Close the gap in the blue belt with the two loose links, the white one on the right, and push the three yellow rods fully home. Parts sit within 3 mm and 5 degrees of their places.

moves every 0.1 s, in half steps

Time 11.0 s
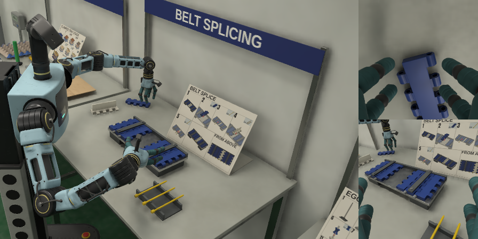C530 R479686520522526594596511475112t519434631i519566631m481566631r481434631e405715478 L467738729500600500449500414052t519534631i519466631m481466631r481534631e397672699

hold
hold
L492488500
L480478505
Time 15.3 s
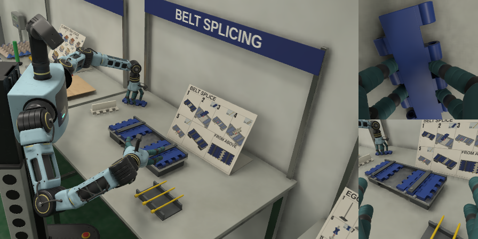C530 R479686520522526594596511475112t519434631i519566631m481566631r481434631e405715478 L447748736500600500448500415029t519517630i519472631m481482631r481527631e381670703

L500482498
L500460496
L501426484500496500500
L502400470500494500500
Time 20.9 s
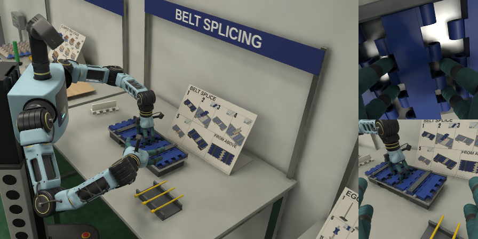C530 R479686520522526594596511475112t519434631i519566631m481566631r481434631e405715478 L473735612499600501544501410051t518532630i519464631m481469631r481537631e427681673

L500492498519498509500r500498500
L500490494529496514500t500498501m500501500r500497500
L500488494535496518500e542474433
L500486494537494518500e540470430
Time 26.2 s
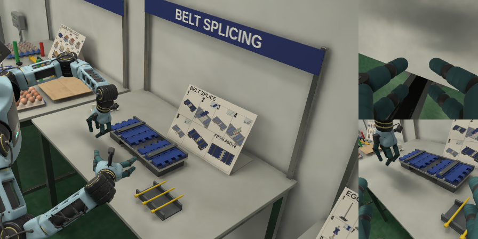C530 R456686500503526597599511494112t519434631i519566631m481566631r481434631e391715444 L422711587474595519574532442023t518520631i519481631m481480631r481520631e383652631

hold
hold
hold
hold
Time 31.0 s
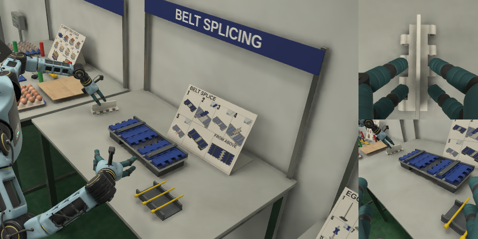C530 R456686500503526597599511494112t519434631i519566631m481566631r481434631e391715444 L402734704543587525550500414023t518520631i519480631m481480631r481520631e312666659

L523542511
L517534509
L510520505
hold
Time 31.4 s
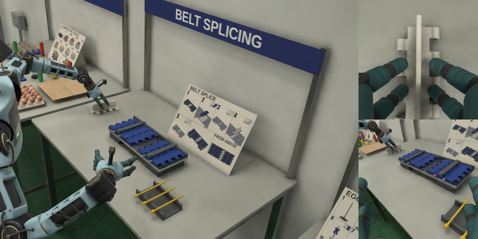C530 R456686500503526597599511494112t519434631i519566631m481566631r481434631e391715444 L406740706543587524550500413023t518520631i519480631m481480631r481520631e318666660

hold
Lt500495500i500504500m500505500r500495500
hold
Lt500495500i500504500m500505500r500495500
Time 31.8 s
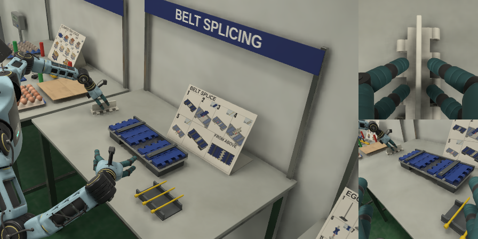C530 R456686500503526597599511494112t519434631i519566631m481566631r481434631e391715444 L406741706543587524550500413017t518517631i519483631m481483631r481517631e318666660

Lt500495500i500504500m500505500r500495500
Lt500495500i500504500m500505500r500495500
Lt500495500i500504500m500505500r500495500
Lt500495500i500504500m500505500r500495500
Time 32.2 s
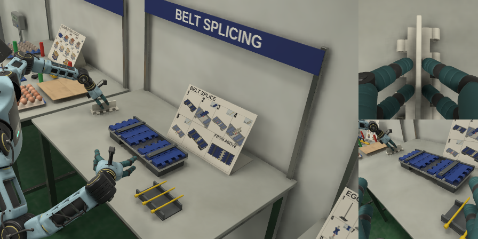C530 R456686500503526597599511494112t519434631i519566631m481566631r481434631e391715444 L406741706543587524550500413007t518511631i519487631m481489631r481512631e318666660

Lt500495500i500504500m500505500r500495500
Lt500500499i500504500m500501500r500495500
L498498498t500501499i500502500r500499499
Lt500491496i500512495m500515493r500487494
Lt500482492i500524487m500527485r500475485
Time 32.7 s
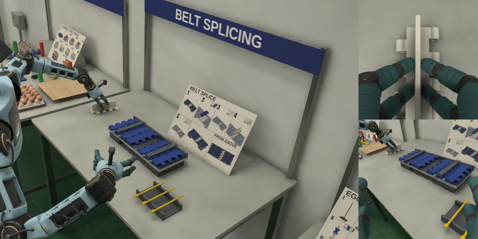C530 R456686500503526597599511494112t519434631i519566631m481566631r481434631e391715444 L406741706543587524550500414003t518509631i519490631m481490632r481509631e318666660

Lt500476487i500532479m500534477r500467477
hold
Lt500479488i500531479
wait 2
L498482498
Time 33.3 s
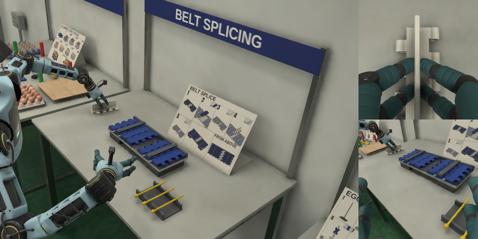C530 R456686500503526597599511494112t519434631i519566631m481566631r481434631e391715444 L406741706543587524550500413000t518507630i519491631m481492631r481507631e318666660

L500462496
L507428488
L513402477
L522388463500498500500
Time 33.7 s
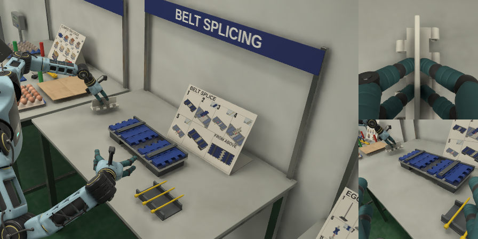C530 R456686500503526597599511494112t519434631i519566631m481566631r481434631e391715444 L407731705543587524550500413000t518507630i519491631m481492631r481507631e316665660

L531388448
L546410427500496500500
L559436410
L568464398500496502500
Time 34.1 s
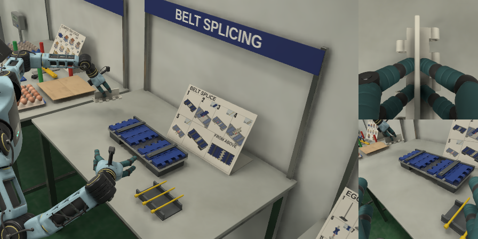C530 R455686500503526597599511494112t519434631i519566631m481566631r481434631e391715444 L414715694542587525552500414000t518507630i519491631m481492631r481507631e317663660

L572484392500494502500e560480506
Re496496502 L571494388500494500500e570476504
L571496386500494500500
L571496388
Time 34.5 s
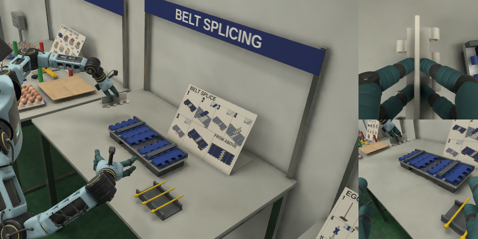C530 R456686500503526597599511494112t519434631i519566631m481566631r481434631e391715444 L427714676541587527555500416000t518507630i519491631m481492631r481507631e328660661

L571496388500496500500
L571498388500496498500e591480485
L571498388500494498500e601478476
L569496388
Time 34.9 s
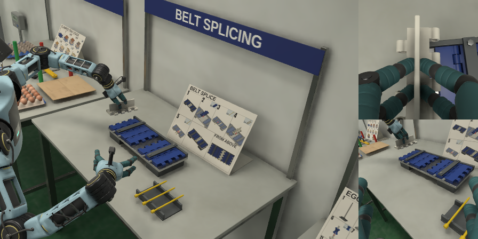C530 R456686500503526597599511494112t519434631i519566631m481566631r481434631e391715444 L440714657540587528557500418000t518507630i519491631m481492631r481507631e344657659

L569496388500494500500r500469479
L569498388
L571496388498494500500
L571496388
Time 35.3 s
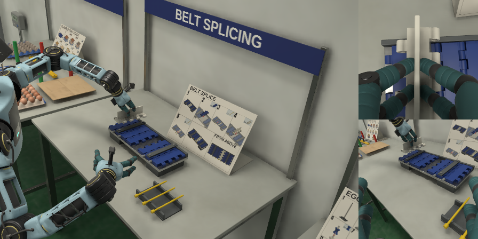C530 R456686500503526597599511494112t519434631i519566631m481566631r481434631e391715444 L453714638538588529560501420000t518507630i519491631m481492631r481507631e362654652

L571496388500496498500
L570498390500496498500e593494418
L568504392500494498500
L564516398
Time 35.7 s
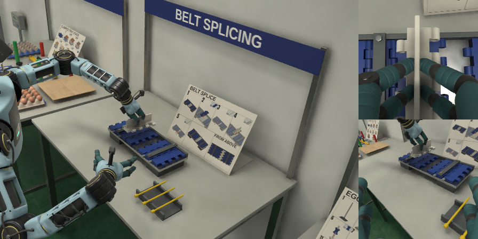C530 R456686500503526597599511494112t519434631i519566631m481566631r481434631e391715444 L466714619537588530563500422000t518507630i519491631m481492631r481507631e378654639

L557530408500496498500
L542536431
L527534454500498498500
L513522479
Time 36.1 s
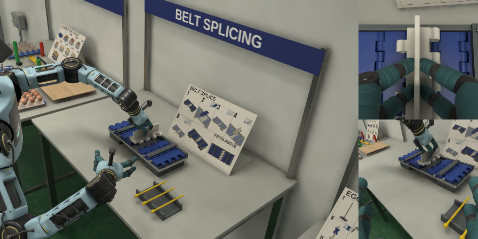C530 R456686500503526597599511494112t519434631i519566631m481566631r481434631e391715444 L475720606536588531564500423000t518507630i519491631m481492631r481507631e388657626

hold
hold
L496498502
hold
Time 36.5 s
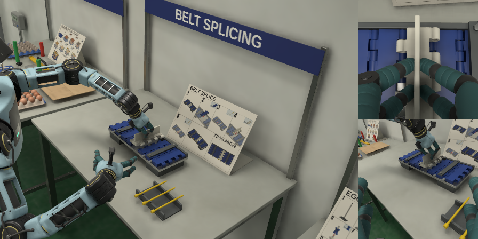C530 R456686500503526597599511494112t519434631i519566631m481566631r481434631e391715444 L476721605537588531564500423000t518507630i519491631m481492631r481507631e389658624

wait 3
L494498504
hold
L494498504
hold
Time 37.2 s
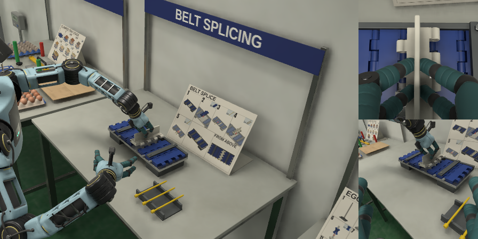C530 R456686500503526597599511494112t519434631i519566631m481566631r481434631e391715444 L475721605537588531564500423000t518507630i519491631m481492631r481507631e389658625

hold
hold
L498500500502500500500
L500502502504500500500
L502506504504500502500
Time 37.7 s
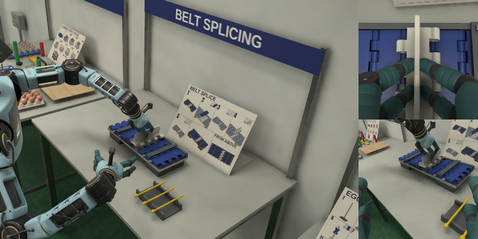C530 R456686500503526597599511494112t519434631i519566631m481566631r481434631e391715444 L476722606537587532564501423000t518507630i519491631m481492631r481507631e389658625

L502508506504500502500
L502510504
L502510504502500500500
L502508504
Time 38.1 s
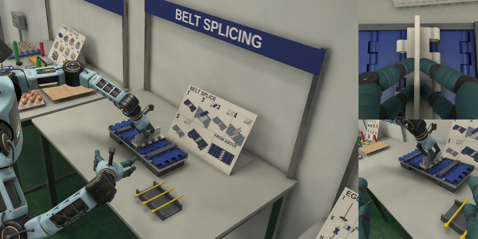C530 R456686500503526597599511494112t519434631i519566631m481566631r481434631e391715444 L476724606536587534564503424000t518507630i519491631m481492631r481507631e390659623

L502506506
L500506506
L500508504
L498510504t500479487i500531478r500470480
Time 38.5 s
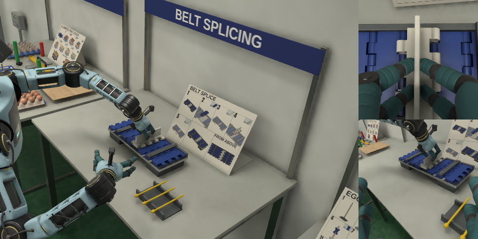C530 R456686500503525597599511494112t519434631i519566631m481566631r481434631e391715444 L477725607536587534564503424000t518507630i519491631m481492631r481507631e390660622

L498512502
L498512502
L498512502
L498510502
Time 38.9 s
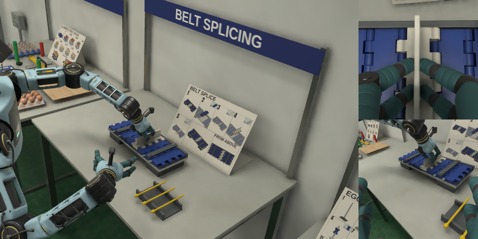C530 R456686500503526597599511494112t519434631i519566631m481566631r481434631e391715444 L477728607536587534564503424000t518506630i519491631m481492631r481507631e390661622

L498508502
hold
L498502502
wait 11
Rt500507500i500493500m500493500r500507500 Lt500485492i500523487m500525486r500478488
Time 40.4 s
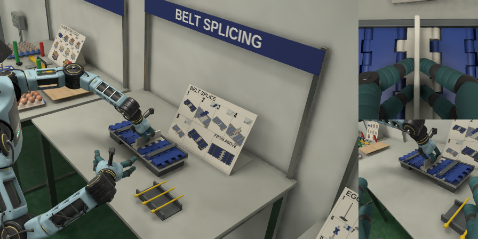C530 R456686500503525597599511494112t519434631i519566631m481566631r481434631e391715444 L477729607536587534564503424000t518506630i519491631m481492631r481507631e390662622

R498496502t500512500i500488500m500488500r500512500 L496498502t500495498i500507497m500508497r500493497
Rt500511500 Lt500501500i500499500m500499500r500501500
Rt500511500i500489500m500489500r500511500 L496498502t500503500i500497500m500497500r500503500
Rt500511500i500489500m500489500r500511500 L494490498t500505500i500495500m500494500r500506500
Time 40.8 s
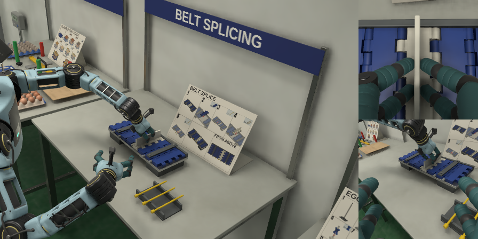C530 R456686500503526597599511494088t519449631i519552631m481552631r481448631e391715444 L477728607536587534564503424005t518509630i519488631m481489632r481510631e390662622

Rt500511496i500489498m500489498r500511498 L490480495t500511500i500490499m500490499r500511499
Rt500511490i500489493m500489493r500511493 L481464489i500493500r500509500
Rt500516483i500488486m500488486r500512486 L477454483t500506501m500495500r500506500
Rt500514484i500485483m500485483r500515483 L477454483
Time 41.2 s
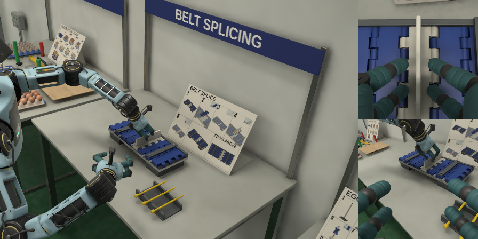C530 R456686500503525597599511494055t519466619i519538623m481538623r481462623e391715444 L474723604536587534564503424022t518519631i519481631m481481631r481519631e389659624

Rt500511488i500487485m500487485r500513485 L481462487
Rt500508493i500490489m500490489r500510489 L480466499500502500500
Rt500508496i500491493m500491493r500509493 L473466512500504500500
Rt500508498i500492496m500492496r500509496 L452460531500510500500
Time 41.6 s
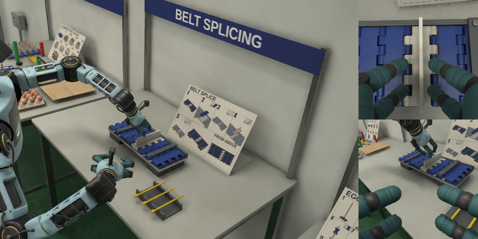C530 R456686500503525597599511494031t519478609i519525610m481525610r481475610e391715444 L471717604537587533563503422022t518519631i519481631m481480631r481519631e387655627

Rr500505498 L429456548500514500500
Ri500495500m500495500r500505500 L413464559498518500500
Rt500503499i500495498m500495498r500504498 L406478566498520500500
Rt500501500i500498500m500498500r500503500 L404490566498520502500
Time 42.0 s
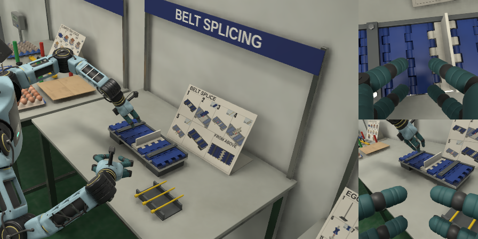C530 R456685500503525597599511494020t519483608i519518608m481518608r481481608e391715444 L457711614542586529554502416022t518519631i519481631m481480631r481519631e375652641

Rt500503499i500496498m500496498r500504498 L404496566500520502500
Rt500499501i500500501m500500501r500500501 L404498566500520502500
L404500564500522502500
L404500564498522502500
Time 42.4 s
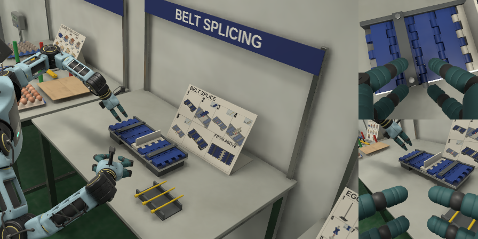C530 R456686500503525597599511494019t519482609i519517609m481517609r481482609e391715444 L441710624545586523543502410022t518519631i519481631m481480631r481519631e356653654

Rt500499500 L404498564498522502500
L404498566498520500500
L404498566500520500500
L404498564500520500500
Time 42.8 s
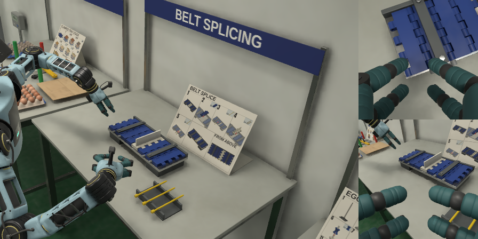C530 R456685500503525597599511494020t519482609i519518609m481518609r481482609e391715444 L424710635548586517532501405022t518519631i519481631m481480631r481519631e333658660

L404498564500520502500
L406498564500522502500
L406498564500522502500
L406500564498522500500e379548459
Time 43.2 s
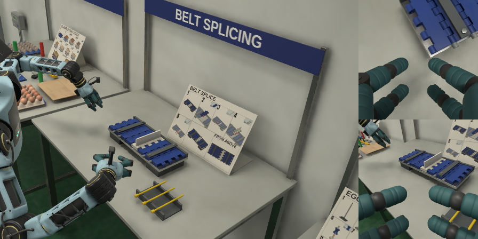C530 R456685500503526597599511494020t519482609i519518609m481518609r481482609e391715444 L408709646549586511520501402022t518519631i519481631m481480631r481519631e309665658

L404500566498520500500e389550450
L406498564498520500500e397552444
L407498562500520500500
L423498551500518500500
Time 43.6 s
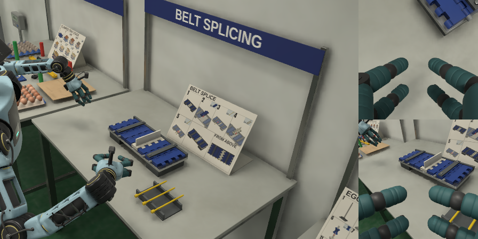C530 R456685500503526597599511494020t519482609i519518609m481518609r481482609e391715444 L392709656551586504508500400022t518519631i519481631m481480631r481519631e291674648

L442500537500514500500
L465500522
L483500511
hold
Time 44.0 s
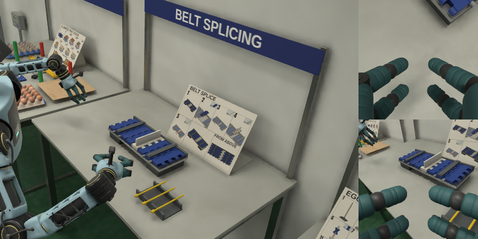C530 R456685500503526597599511494020t519482609i519518609m481518609r481482609e391715444 L387709660551586502503500400022t518519631i519481631m481480631r481519631e285676644

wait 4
L500500498
hold
L500500496
hold
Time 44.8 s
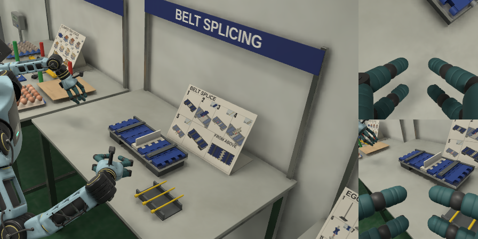C530 R456685500503526597599511494020t519482609i519518609m481518609r481482609e391715444 L387709660551586502503500400022t518519631i519481631m481480631r481519631e285676644

hold
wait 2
R498500504498500500500 L498498500
R501500518494500504500
R504502538488500509500
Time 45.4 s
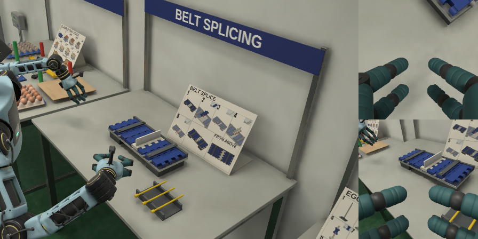C530 R456686501503527596599511494020t519482609i519518609m481518609r481482609e392714444 L387709660551586502503500400022t518519631i519481631m481480631r481519631e285676644

R508506560481500513500
R509512580471502516500e542468492
R509522592463506518500e547458487
R508534596457512519500e549450485
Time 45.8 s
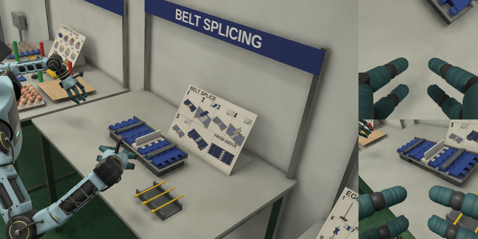C530 R457688514500541591598519491020t519482609i519518609m481518609r481482609e398710444 L387709660551586502503500400022t518519631i519481631m481480631r481519631e285676644

R506546594453520517500e549444485
R503560584451526515500e547436483
R504574566449532511500e543432479
R507586544450538507500e535428474
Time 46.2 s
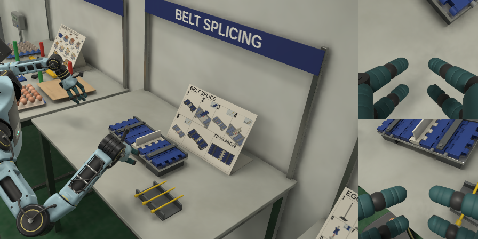C530 R459698529506566575594523473020t519482609i519518609m481518609r481482609e407699441 L387709660551586502503500400022t518519631i519481631m481480631r481519631e285676644

R509594519454542501500e526426470
R510596495460544498500e518428469
R512594473466544496500e510432469
R511588455472542496500e502438470
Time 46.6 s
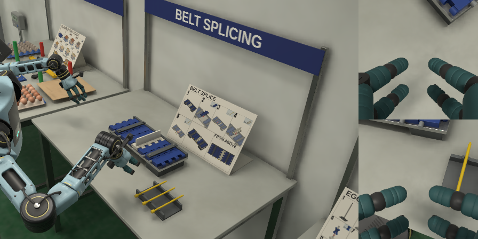C530 R461715530521582553583513446020t519482609i519518609m481518609r481482609e411687437 L387709660551586502503500400022t518519631i519481631m481480631r481519631e285676644

R511580445476538495500e498442472
R509570441482534495500e492454474
R505556446486528495500e493464480
R501544454492522496500e491474483
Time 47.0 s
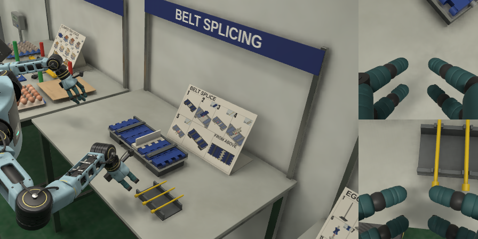C530 R463728521533587537570503429020t519482609i519518609m481518609r481482609e410679432 L387709660551586502503500400022t518519631i519481631m481480631r481519631e285676644

R500530466494516498500e493484488
R499518478496510498500e498486494
Re500496500
hold
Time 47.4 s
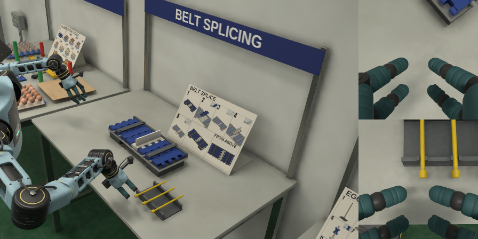C530 R464732516537587531565500424020t519482609i519518609m481518609r481482609e409676430 L387709660551586502503500400022t518519631i519481631m481480631r481519631e285676644

hold
hold
R502510500
R508522500
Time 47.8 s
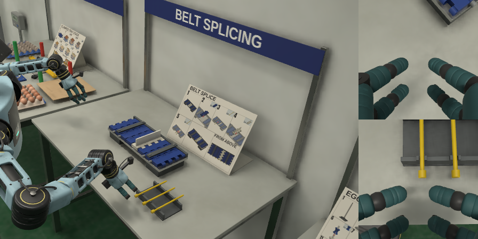C530 R464733516537587531565500424020t519482609i519518609m481518609r481482609e409677431 L387709660551586502503500400022t518519631i519481631m481480631r481519631e285676644

R514540499
R518552497
R516550497
R514540497
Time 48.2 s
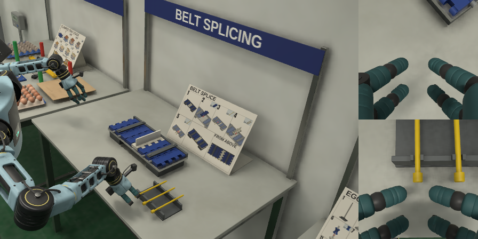C530 R467741516537588531565500424020t519482609i519518609m481518609r481482609e410680433 L387709660551586502503500400022t518519631i519481631m481480631r481519631e285676644

R508524498
hold
hold
hold
R500510506
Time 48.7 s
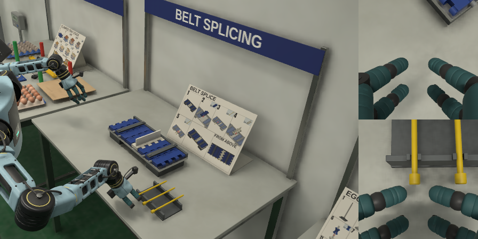C530 R468743516537587531565500424020t519482609i519518609m481518609r481482609e411681433 L387709660551586502503500400022t518519631i519481631m481480631r481519631e285676644

R505520512
R509528515
R511528513
R507518510502500500500
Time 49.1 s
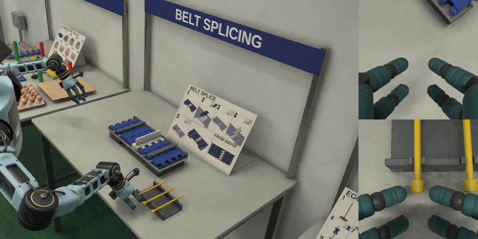C530 R469747519537588531565500424020t519482609i519518609m481518609r481482609e412683436 L387709660551586502503500400022t518519631i519481631m481480631r481519631e285676644

R502508504
hold
Rt500505500i500495500m500495500r500505500
hold
